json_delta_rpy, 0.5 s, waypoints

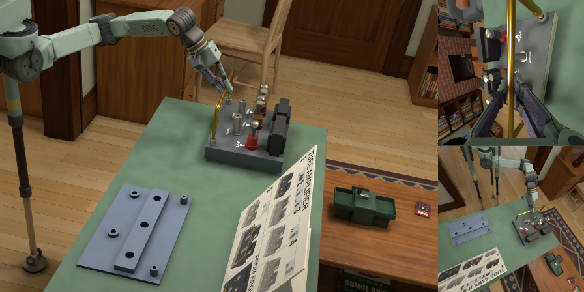R 812 203 183, 64 3 -77, -77 -4 -64, 10. Base. Camera 1063 -1277 960, -14 82 -55, 97 24 11

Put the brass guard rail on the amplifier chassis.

{"arm": {"position": {"x": 0.6, "y": 0.1, "z": -23.5}, "rotation": {"roll": -0.1, "pitch": -0.1, "yaw": 0.0}, "grip": 0.00}, "base": {"forward": 0.3, "left": -0.4, "turn_left": 0.0}}
